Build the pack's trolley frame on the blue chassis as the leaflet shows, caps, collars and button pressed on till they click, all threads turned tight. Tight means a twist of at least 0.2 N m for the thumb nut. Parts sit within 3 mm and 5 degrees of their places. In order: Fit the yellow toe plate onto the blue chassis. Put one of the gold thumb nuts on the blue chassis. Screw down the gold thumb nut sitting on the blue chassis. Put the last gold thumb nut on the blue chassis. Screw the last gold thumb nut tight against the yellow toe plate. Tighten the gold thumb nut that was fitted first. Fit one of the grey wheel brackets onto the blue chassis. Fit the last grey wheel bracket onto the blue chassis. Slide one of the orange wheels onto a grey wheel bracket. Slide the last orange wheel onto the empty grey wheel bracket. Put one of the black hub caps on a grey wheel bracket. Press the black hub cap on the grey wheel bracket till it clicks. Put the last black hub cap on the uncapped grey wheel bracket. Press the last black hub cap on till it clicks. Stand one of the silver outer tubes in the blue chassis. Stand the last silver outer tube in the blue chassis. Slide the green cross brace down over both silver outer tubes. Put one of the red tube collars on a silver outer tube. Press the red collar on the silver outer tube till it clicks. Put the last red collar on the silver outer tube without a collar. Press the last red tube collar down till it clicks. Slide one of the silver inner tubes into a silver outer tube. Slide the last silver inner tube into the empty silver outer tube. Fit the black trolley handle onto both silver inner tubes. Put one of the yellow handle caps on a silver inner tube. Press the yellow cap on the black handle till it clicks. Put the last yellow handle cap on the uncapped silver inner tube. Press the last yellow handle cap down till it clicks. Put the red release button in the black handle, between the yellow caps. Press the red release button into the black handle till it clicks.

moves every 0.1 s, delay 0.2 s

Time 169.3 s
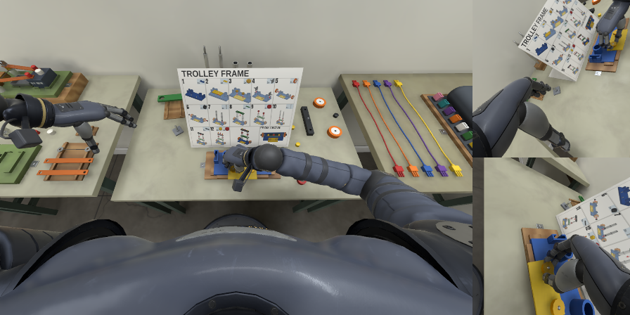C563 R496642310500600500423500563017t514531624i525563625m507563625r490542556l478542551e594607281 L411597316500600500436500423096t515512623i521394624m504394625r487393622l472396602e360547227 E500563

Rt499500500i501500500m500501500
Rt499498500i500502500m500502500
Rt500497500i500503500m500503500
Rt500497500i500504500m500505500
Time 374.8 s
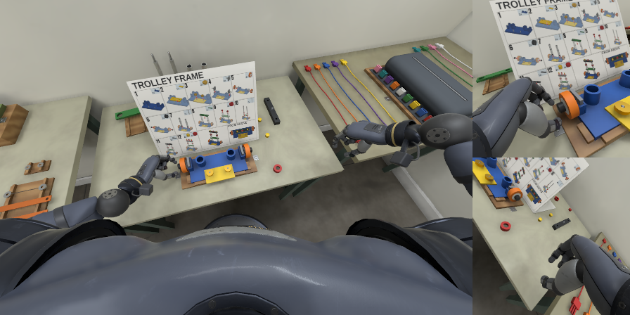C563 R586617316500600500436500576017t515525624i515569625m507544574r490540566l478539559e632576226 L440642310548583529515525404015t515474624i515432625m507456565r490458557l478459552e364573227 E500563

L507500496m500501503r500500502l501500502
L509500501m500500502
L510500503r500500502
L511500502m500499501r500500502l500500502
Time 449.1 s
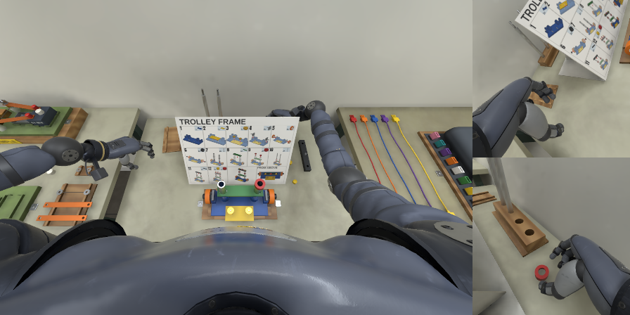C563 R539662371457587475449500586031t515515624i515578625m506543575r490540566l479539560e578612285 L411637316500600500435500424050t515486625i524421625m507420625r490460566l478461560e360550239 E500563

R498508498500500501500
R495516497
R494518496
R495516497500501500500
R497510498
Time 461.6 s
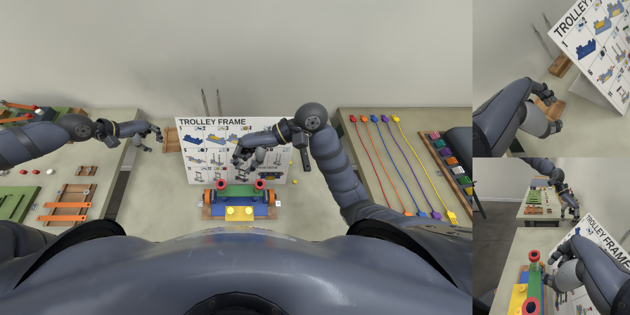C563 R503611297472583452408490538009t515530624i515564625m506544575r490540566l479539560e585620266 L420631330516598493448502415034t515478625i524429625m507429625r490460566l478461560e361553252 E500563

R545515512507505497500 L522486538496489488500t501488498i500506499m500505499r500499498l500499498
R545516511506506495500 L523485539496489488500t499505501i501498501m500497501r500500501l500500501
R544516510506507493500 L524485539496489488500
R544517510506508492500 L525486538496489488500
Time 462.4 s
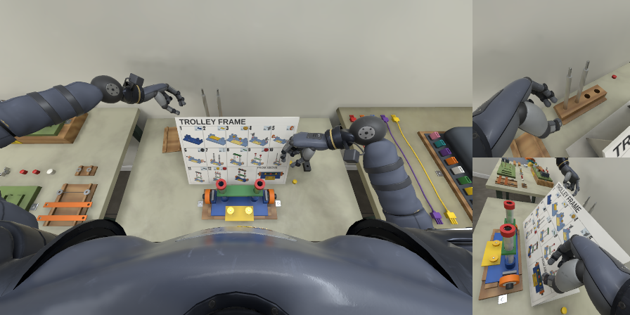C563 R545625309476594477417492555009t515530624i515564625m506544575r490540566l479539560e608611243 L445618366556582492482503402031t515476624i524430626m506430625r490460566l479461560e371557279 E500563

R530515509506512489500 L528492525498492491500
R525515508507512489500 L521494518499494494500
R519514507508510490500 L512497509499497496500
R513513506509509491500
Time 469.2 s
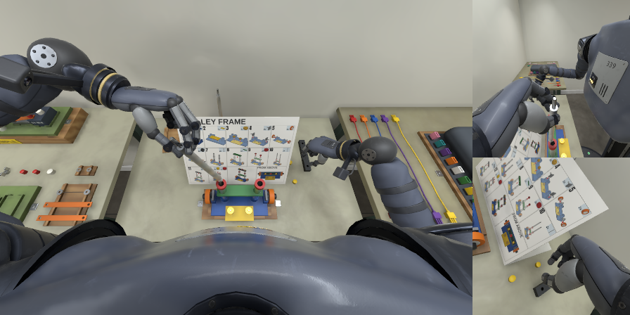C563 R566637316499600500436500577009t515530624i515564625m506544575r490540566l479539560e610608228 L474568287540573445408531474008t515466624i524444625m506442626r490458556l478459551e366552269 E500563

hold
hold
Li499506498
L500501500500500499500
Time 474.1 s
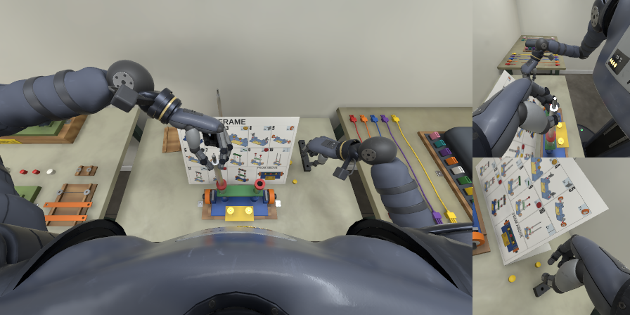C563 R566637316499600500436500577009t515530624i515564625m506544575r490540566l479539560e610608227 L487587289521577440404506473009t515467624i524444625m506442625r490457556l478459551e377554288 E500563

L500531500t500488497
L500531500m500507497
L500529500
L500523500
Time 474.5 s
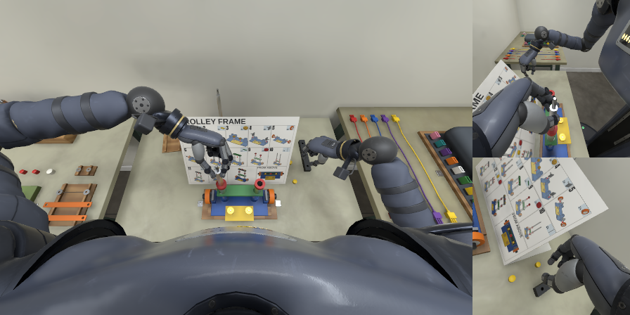C563 R566637316499600500436500577009t515530624i515564625m506544575r490540566l479539560e610608227 L487600289521577440404506473009t514466624i524444625m506441625r490457556l478459551e377560288 E500563

L500516499t500487496i498507498e501504500
L500508499
hold
hold
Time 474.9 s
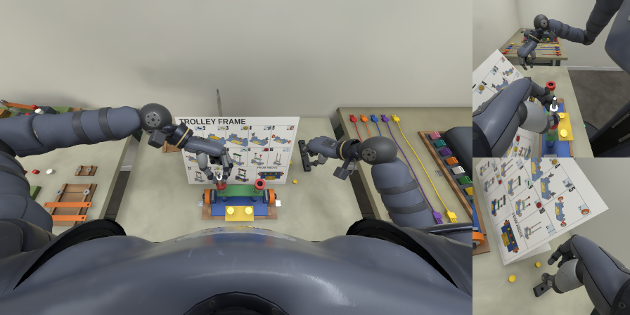C563 R566637316499600500436500577009t515530624i515564625m506544575r490540566l479539560e610608227 L487611288521577440404506473009t514466624i524444626m506441625r490457556l478459551e378565288 E500563

Lt500490497i499505498m500506498
Lt500497499i500502499m500502499
L500500500500501499500t500501500i500499500m500499500
Lt500502500i500498500m500498500
Lt500503500i500497500m500497500
L500498501t500504500i500496500m500496500
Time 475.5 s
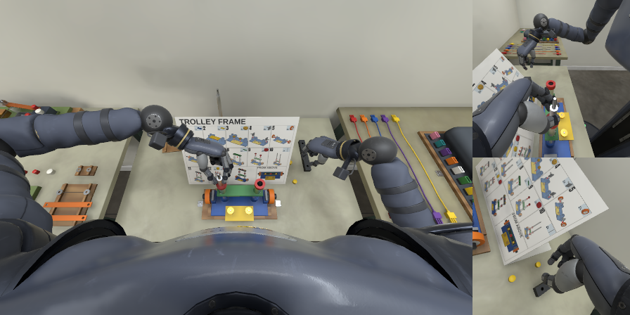C563 R566637316499600500436500577009t515530624i515564625m506544575r490540566l479539560e610608227 L487611289521577440404506474011t514467624i524443626m506441626r490457556l478459551e378565288 E500563

L498491504t500508500i500490500m500492500r500502503l500500503
L497483508t501505500r500503504l500501503
L497480510500499501500m500496500r500502506l501502506
L497481509
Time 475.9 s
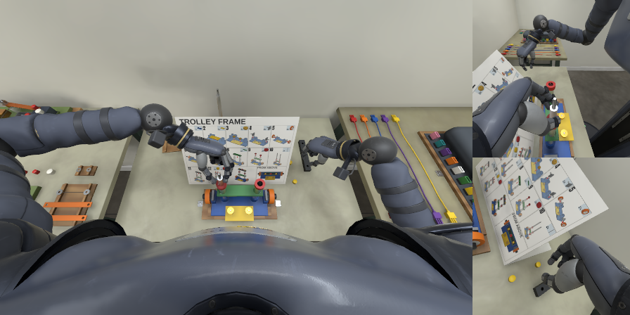C563 R566637316499600500436500577009t515530624i515564625m506544575r490540566l479539560e610608227 L486610289521577440404507474020t514472625i524438626m506436626r490458557l478459552e378564288 E500563

L498488506l500500503
Lr500500502l500500502
Lr500500502l500500502
Lr500500502
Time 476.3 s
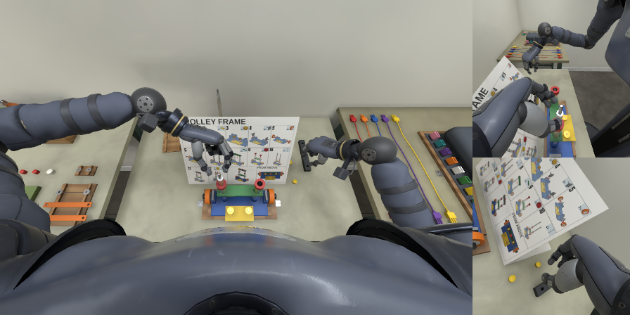C563 R566637316499600500436500577009t515530624i515564625m506544575r490540566l479539560e610608227 L485602293521577440404506473029t515475624i524431626m506432626r490460563l479460557e378561288 E500563

L499500502500499500500t500501500i500499500m500499500r500500502
L497498512500495500500
L494496525499490501500
L492495534499486501500e496491496
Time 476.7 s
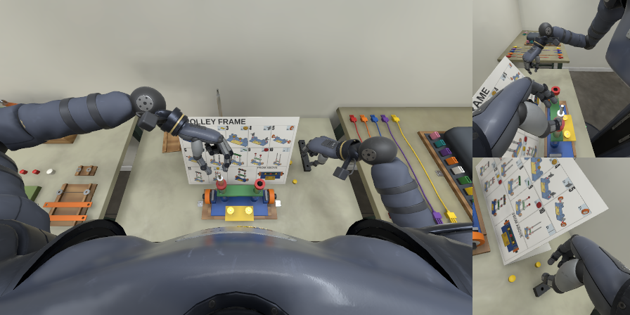C563 R566637316499600500436500577009t515530624i515564625m506544575r490540566l479539560e610608227 L485602294522577441404506472029t515475624i524431626m506431626r490460565l478460559e377561288 E500563

L492494539500484501500
L493493540500483500500
L493493540500482500500
L492494539500482500500
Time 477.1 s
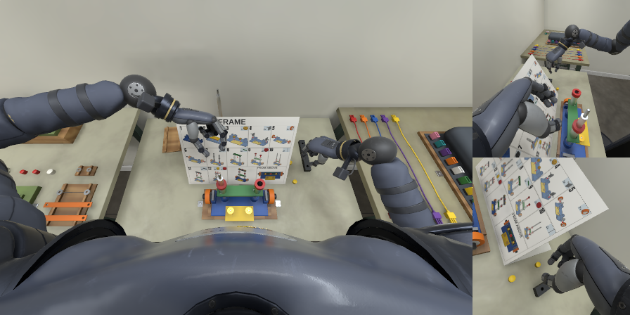C563 R566637316499600500436500577009t515530624i515564625m506544575r490540566l479539560e610608227 L482600309533577446412504452030t515476624i524431626m506431626r490460566l478460559e376559286 E500563

L492494539500482500500
L491495539500483500500e499493500
L490495539500483500500e500492501
L490496539500482500500e500493501
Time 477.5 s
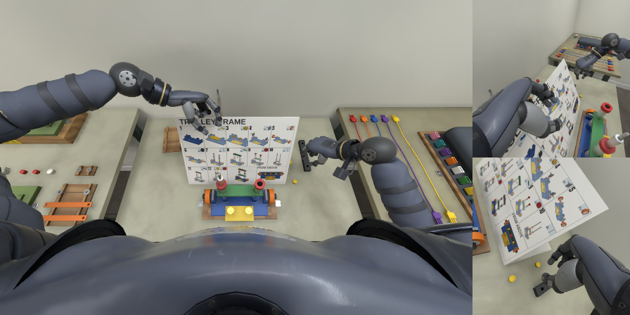C563 R566637316499600500436500577009t515530624i515564625m506544575r490540566l479539560e610608227 L479597327547577456428504430030t515476624i524431626m506431626r490460566l478460559e375557285 E500563

L490498538500482500500e501492503
L489500538500483499500
L489500540500483499500
L489503540499482499500
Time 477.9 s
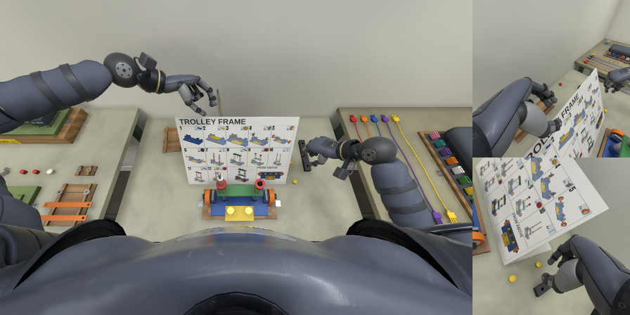C563 R566637316499600500436500577009t515530624i515564625m506544575r490540566l479539560e610608227 L475596345557577470449504414030t515476624i524431626m506431626r490460566l478460559e375553286 E500563

L489507539499482498500
L491511540499483498500
L495517540499483498500
L502524536498484497500e517501519
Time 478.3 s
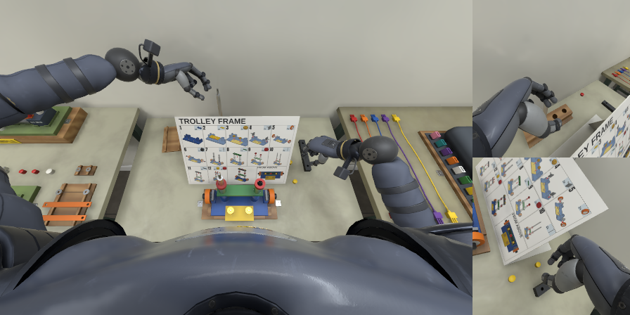C563 R566636316499600500436500577009t515530624i515564625m506544575r490540566l479539560e610608228 L471597363565574485473504404030t515476624i524431626m506431626r490460566l478460559e377552289 E500563

L509530530498487497500e521504522
L512528520498492498500e518508517
L511521510499496498500e513509511
L506510504500498499500
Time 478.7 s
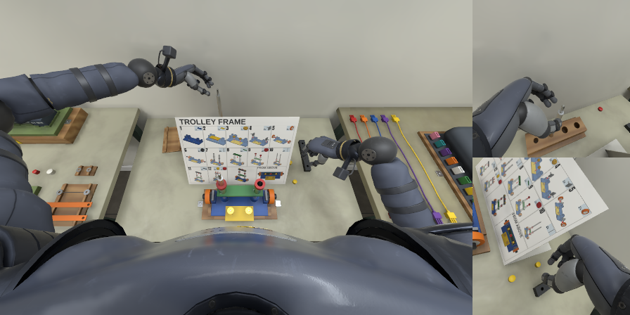C563 R566637316499600500436500577009t515530624i515564625m506544575r490540566l479539560e610608227 L472608378570571496494501400030t515476624i524431626m506431626r490460566l478460559e384554296 E500563

L501504500
hold
hold
R500500500 L505508500
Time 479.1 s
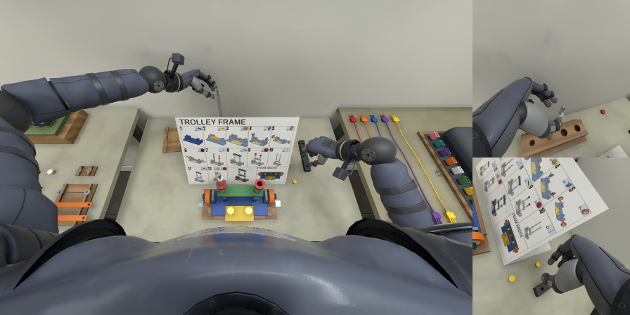C563 R566638316499600500436500577009t515530624i515564625m506544575r490540566l479539560e610608227 L475613379571570498496500400030t515476624i524431626m506431626r490460566l478460559e388557300 E500563

L509515499
L510518499
L509515499
L506509499
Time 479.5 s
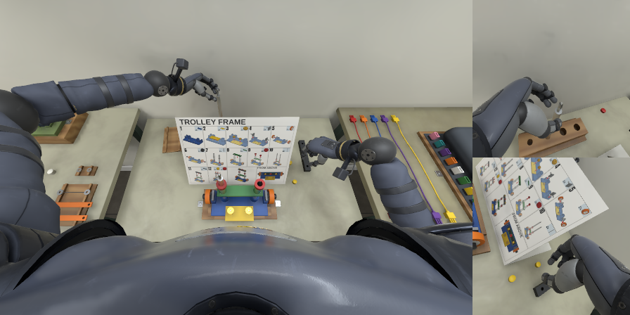C563 R566638316499600500436500577009t515530624i515564625m506544575r490540566l479539560e610608227 L477617379571571498496500400030t515476624i524431626m506431626r490460566l478460559e389558300 E500563

hold
hold
hold
Lt500494500i500507500m500506500
hold
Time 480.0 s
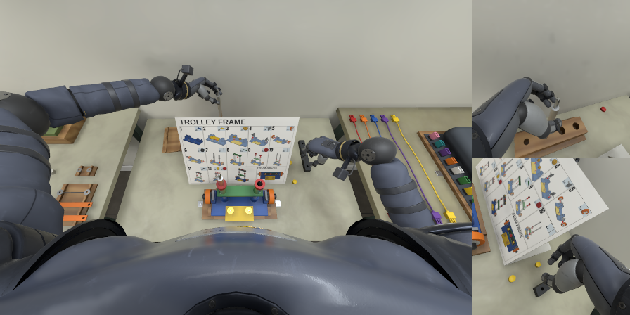C563 R566638316499600500436500577009t515530624i515564625m506544575r490540566l479539560e610608227 L479620379571571498496501400030t515476624i524431626m506431626r490460566l478460559e391562301 E500563

Li500507500m500506500
Lt500495500i500507500m500506500
Lt500496500i500507500m500506500
Lt500496500i500507499m500506499
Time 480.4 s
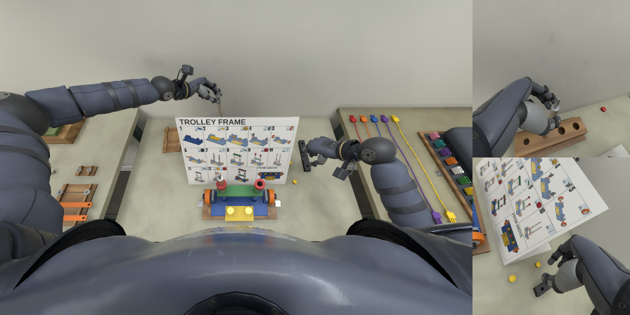C563 R566638316499600500436500577009t515530624i515564625m506544575r490540566l479539560e610608227 L479620379571571498496500400019t515471624i524437626m506436626r490460566l478460559e391562301 E500563

Lt500500499i500508499m500506499
Lt500495499i499503499m500502499
Lt501488496i498504498m500503498r500500498l501500498
Lt502482494i498505497m500504497r500500497
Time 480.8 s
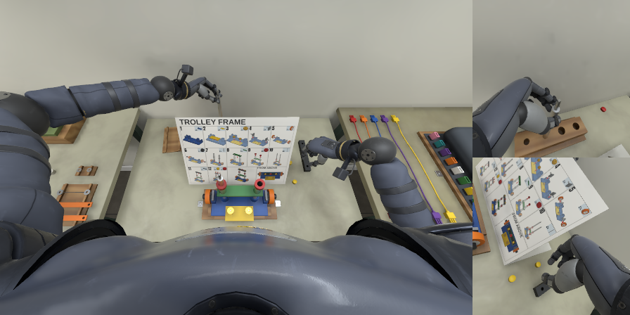C563 R566638316499600500436500577009t515530624i515564625m506544575r490540566l479539560e610608227 L479620379571571498496500400011t515470625i525444626m506443626r490460566l478460559e391562301 E500563

L500496500t502483495i498507497m499506497l501500497
L500489500t502486496r500500497
L500482500i498508497r500500497l500500498
L500480500m500507497l500500498e497487500
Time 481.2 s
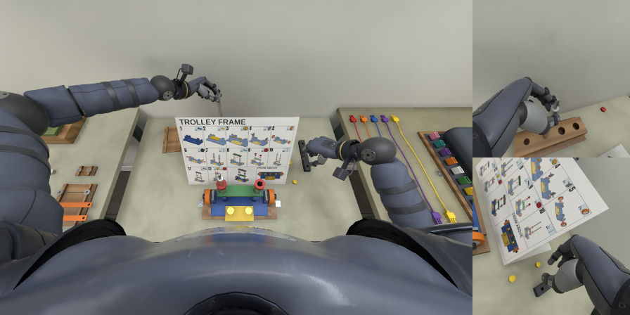C563 R566638316499600500436500577009t515530624i515564625m506544575r490540566l479539560e610608227 L479619379571571498496500400009t515467624i524443626m506441625r490460563l479460557e391561301 E500563

L500481500r500500497l500500498
L500483500
L500488499r500499497l500499498
L500494499
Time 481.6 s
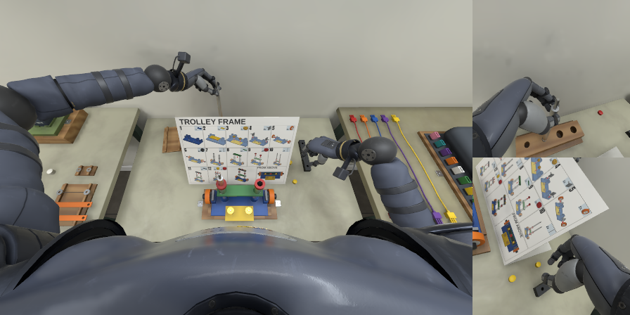C563 R566637316499600500436500577009t515530624i515564625m506544575r490540566l479539560e610608227 L479611379571571498496501400009t515467624i524443625m506442625r490460560l479460554e389556301 E500563

hold
Lr499499499l500499498
hold
L502494498500501501500
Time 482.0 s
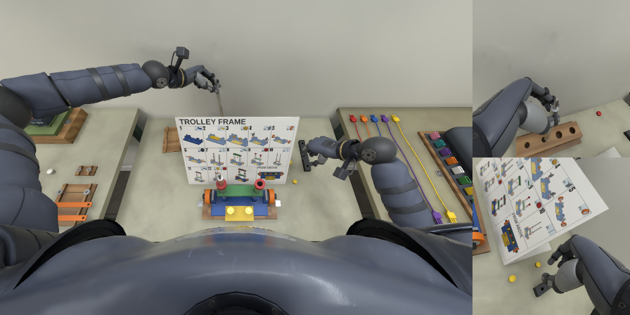C563 R566637316499600500436500577009t515530624i515564625m506544575r490540566l479539560e610608227 L479608379571571498496500400009t515467624i524443625m506442625r490459557l479459553e389555301 E500563

L505482495501504501500r500499499
L508468491503507502500
L512457487504510503500
Re500500500 L515452485503511503500e499478499
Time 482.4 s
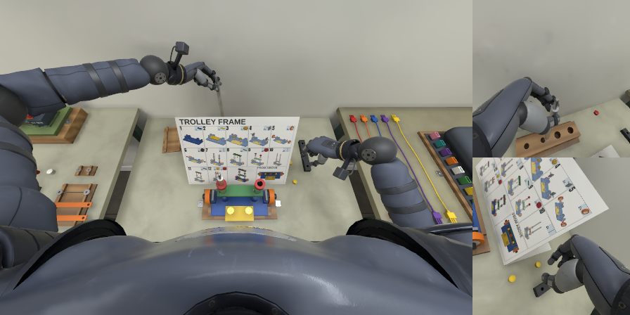C563 R566637316499600500436500577009t515530624i515564625m506544575r490540566l479539560e610608227 L480603377570572496492501400009t515467624i524443625m506442625r490458556l478459551e389553301 E500563

L516451483503512503500e501477500
L518452482503512503500
L519454481502512503500
L520455479501513503500
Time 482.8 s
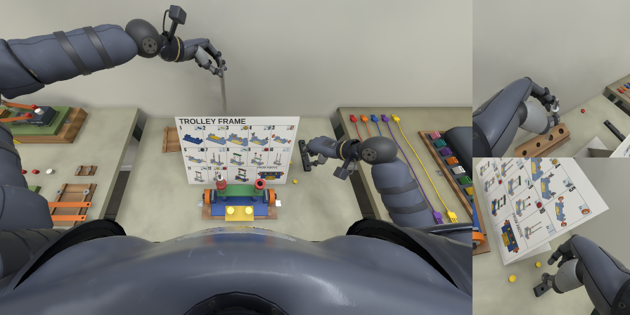C563 R566637316499600500436500577009t515530624i515564625m506544575r490540566l479539560e610608228 L487582370565575489476506403009t515467624i524443625m506442625r490458556l478459551e388543300 E500563

L521457476500513502500
L522459474500514502500e510484506
L523462471499515503500e513482507
L524466468498515503500
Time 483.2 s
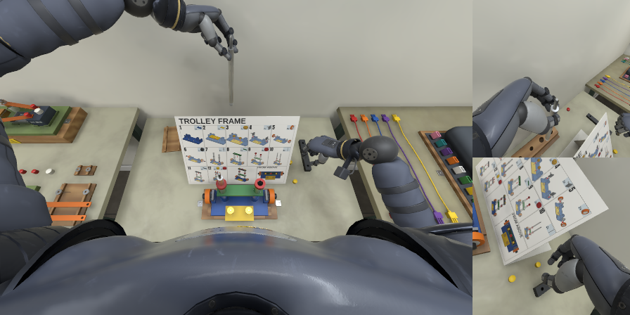C563 R566636316499600500436500577009t515530624i515564625m506544575r490540566l479539560e611608228 L495563360559578478458506410009t515467624i524443625m506442625r490458556l478459551e391537302 E500563

L525473464497515503500
L525479461496516503500
L525487458495516503500
L524496456494516504500e518493509
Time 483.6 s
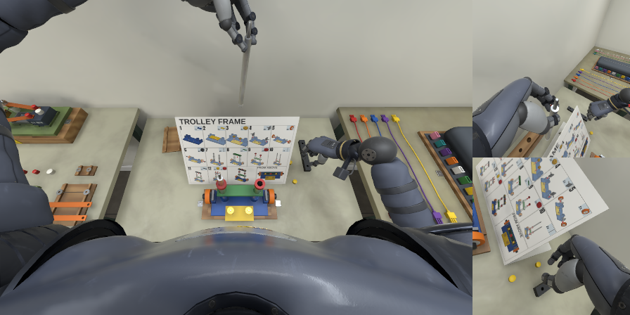C563 R566637316499600500436500577009t515530624i515564625m506544575r490540566l479539560e610608227 L506550345548580463438501422009t515467624i524443625m506442625r490458556l478459551e397531305 E500563

L523504454494516504500e518496509
L522511455493516504500e519501510
L521517456493515504500
L520521457494514505500
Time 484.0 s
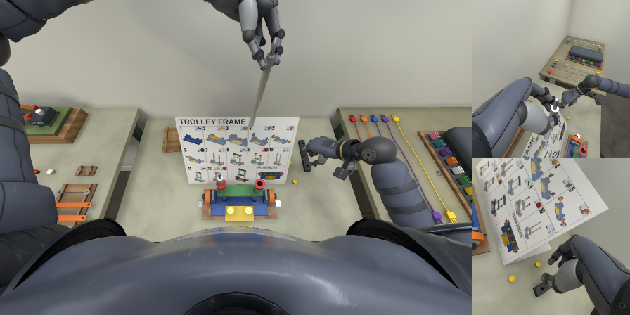C563 R566637316499600500436500577009t515530624i515564625m506544575r490540566l479539560e610608227 L515550325532578447421491439009t515467624i524443625m506442625r490458556l478459551e405528309 E500563

L520524458494514505500
L520527459495514505500
L519528461496514505500e527507510
L515525468497511504500
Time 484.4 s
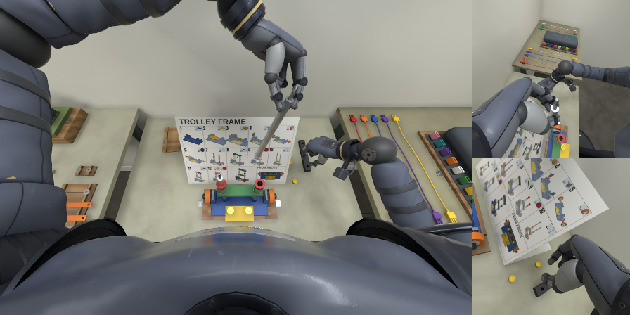C563 R566637316499600500436500577009t515530624i515564625m506544575r490540566l479539560e610608227 L524559306514574434411480459009t515467624i524443625m506442625r490458556l478459551e415532314 E500563

L511517477498508503500
L506510487499505502500
L502504495
hold
